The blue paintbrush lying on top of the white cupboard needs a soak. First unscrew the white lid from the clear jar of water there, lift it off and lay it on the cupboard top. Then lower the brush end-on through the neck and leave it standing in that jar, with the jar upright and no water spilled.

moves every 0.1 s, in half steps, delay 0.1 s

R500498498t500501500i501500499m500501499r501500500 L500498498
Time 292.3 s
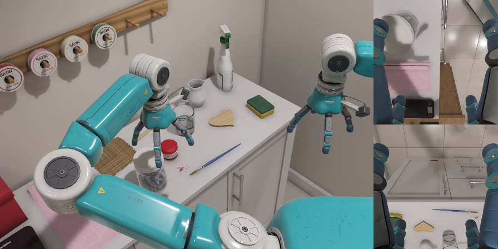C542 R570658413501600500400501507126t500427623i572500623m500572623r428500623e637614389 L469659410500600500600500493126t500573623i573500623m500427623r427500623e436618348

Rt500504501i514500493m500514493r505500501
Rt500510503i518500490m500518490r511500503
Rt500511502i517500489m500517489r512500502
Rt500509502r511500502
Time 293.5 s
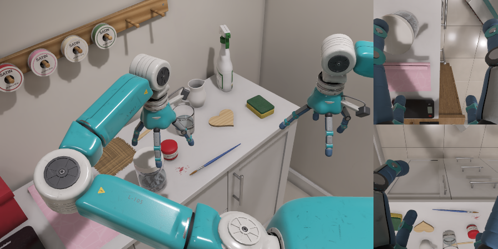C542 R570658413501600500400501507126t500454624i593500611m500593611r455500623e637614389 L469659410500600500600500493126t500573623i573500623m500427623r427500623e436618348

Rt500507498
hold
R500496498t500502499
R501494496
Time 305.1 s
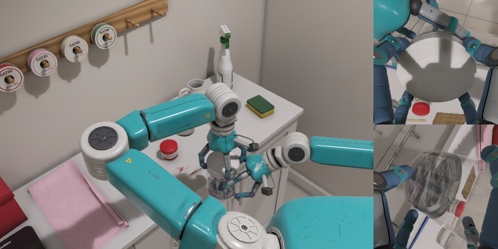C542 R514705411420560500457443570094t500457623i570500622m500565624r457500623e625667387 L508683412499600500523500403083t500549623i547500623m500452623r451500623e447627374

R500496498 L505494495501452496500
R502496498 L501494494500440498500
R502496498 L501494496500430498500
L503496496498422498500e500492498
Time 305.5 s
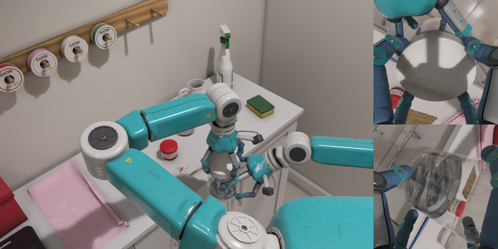C542 R515705411421561500457444570094t500457623i570500622m500565624r457500623e626666387 L508683411499600500561501421083t500549623i548500623m500452623r452500623e447627374

L501496496498424498500
L501494496500430498500
L501494496500442498500
L501496496500452498500
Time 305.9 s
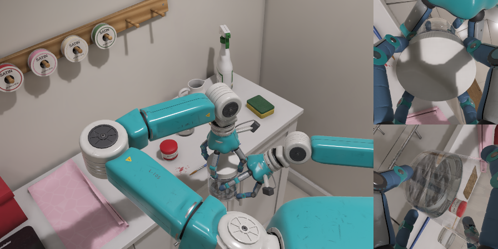C542 R515705411421561500456444570094t500457623i570500622m500565624r457500623e626666388 L508683411500600500592500460083t500549623i548500623m500452623r452500623e447625374

L503496496500464498500
L503494496500476500500
L503494496500488500500
hold
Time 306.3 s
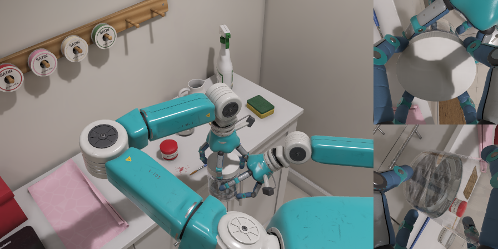C542 R515705411421561500456444570094t500457623i570500622m500565624r457500623e626666388 L508683411499600500597501478083t500549623i548500623m500452623r452500623e447625374

hold
Rt500501500i502500500m500504500
Rt500503499i518500491m500514495
Ri520500490m500520491
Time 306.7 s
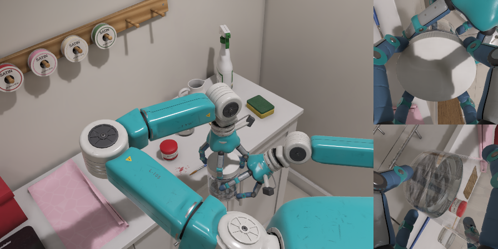C542 R515705411421561500456444570100t500458623i576500620m500571623r457500623e626666388 L508683411499600500598501478083t500549623i548500623m500452623r452500623e447625374

R498496500i518500489m500520489 Lm501553477r553500477
Rt500504499i512500492m500517490
Rt500506498i504500496m500509494 Lm501553477
Rt500507498i500500499m500504498 Lm501553477
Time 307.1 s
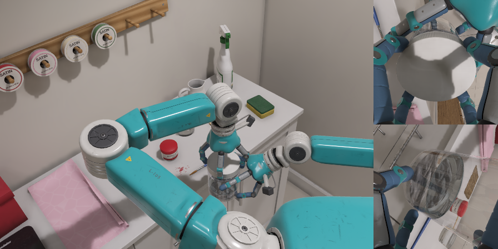C542 R515705411421562500457445571119t500459622i594500610m500591612r457500623e625666387 L508683411499600500598501478083t500549623i548500623m500452623r452500623e447625374

Rt500509497i498500501m500500501 Lm501553477
Rt500511496m500499501 Lm501553477
Rt500513495 L501498496498500498500m502553477
Rt500513495 L501498496m502553477
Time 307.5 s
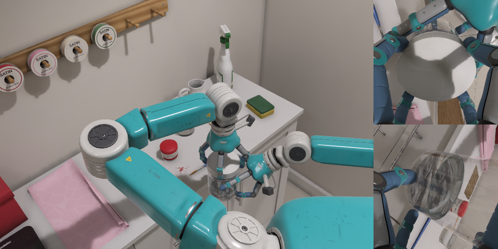C542 R515705411421562500457445571113t500465619i591500611m500591613r457500623e625666387 L508683411499600501598501478083t500549623i548500623m500452623r452500623e447625374

Lm502553477
R500494500t500507499 L501498496m502553477
R508494501t500502502 L490498497m502553477
R520494501t500496504 L474498496m502553477
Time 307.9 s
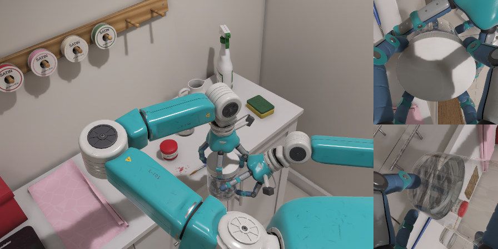C542 R516705411421562500457445571108t500470618i592500611m500591613r457500623e626666388 L507683411499600501598501478083t500549623i548500623m500452623r452500623e446625373

R536496499t500489505 L455496502498508498500m502552477
R549498497t500489503e551496512 L440494507500520498500m502552477
R555498496m500501499 L430496512500536500500m502552477
R557498496i501500500 L423496517500550500500m502552477
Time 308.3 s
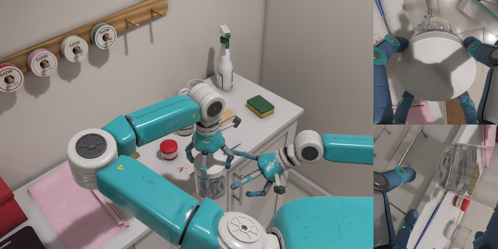C542 R526705411421561500457445571119t500459623i592500611m500591612r457500623e637666390 L495683413500600500593500464083t500549623i548500623m500452623r452500623e441625365

R557498498 L420496525500560500500m502552477
R559496499 L421496529500566500500m502552477e488494474
R557496498t500501500 L421496531502570502500m502552477
R553498498 L422494533502574500500m503552477
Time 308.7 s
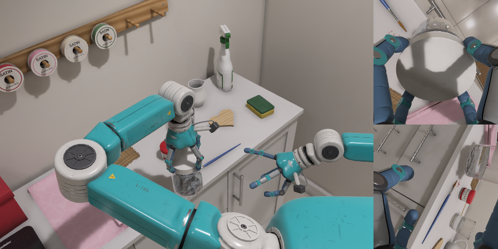C542 R538705411421561500457445571121t500458623i593500611m500592612r457500623e650666390 L477683419500600500566500425083t500549623i548500623m500452623r452500623e438624358

R541498498 L423496531500572500500m503552477
R529498498 L423498531500570500500m503552477
R514498498 L425502531502566500500m503552477
L431510528502558502500m503552477
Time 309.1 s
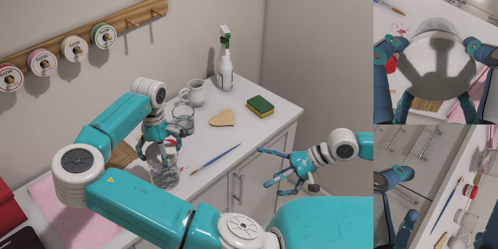C542 R545705411421561500457445571120t500459623i593500611m500592612r457500623e656667389 L460684426501600499520499402083t500549623i548500623m500452623r452500623e437626358

L453526517502546502500m503552477
L476538509500532500500m503552477
L492536503500516500500m503552477
L498526500m503552477r553501477
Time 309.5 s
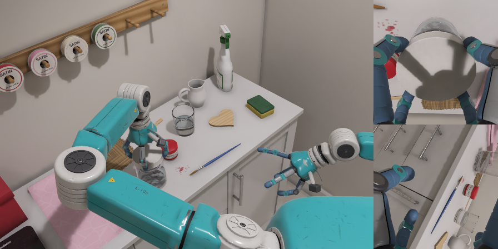C542 R545705411421561500457445571120t500459623i593500611m500592612r457500623e656667389 L453691429500600499495499400083t500549623i548500623m500452623r452500623e437629359

R500496498 L501522496i446501476m503552477r553501477
L500518498i446501476m503552477r553501477
L500516498i446501476m503552477r553501477
Li446501476m503552477r553501477
